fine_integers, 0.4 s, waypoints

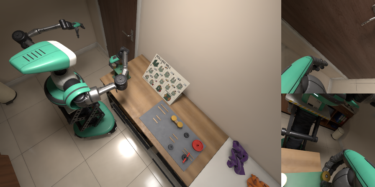R 435 7 151, -2 0 -100, -84 54 2, 17, tips 14 28 124, 24 60 126, 5 60 125, -9 40 58, -21 41 53. L 384 485 258, 18 11 -98, -85 -48 -21, 96, tips 15 12 123, 21 -106 124, 4 -106 125, -13 -107 122, -28 -104 102. Base. Camera 41 -733 1187, 35 31 -88, 76 -64 7
43541,707,15149,15041,-27455,-176,1692,1427,2828,12409,2384,6012,12589,538,6030,12504,-944,4015,5839,-2126,4056,5294,38398,48538,25760,-25515,14868,-1486,9600,1507,1203,12307,2108,-10567,12423,399,-10621,12530,-1252,-10689,12154,-2812,-10437,10222,0,0,0

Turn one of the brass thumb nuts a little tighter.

43645,670,15216,6507,-30741,-230,145,1771,5284,11607,2136,4562,12040,527,4996,12022,-1044,4114,5704,-2117,4130,5157,38384,48506,25782,-25511,14866,-1487,9600,1507,1203,12307,2108,-10566,12423,399,-10620,12530,-1252,-10691,12154,-2812,-10437,10222,-4,7,-1
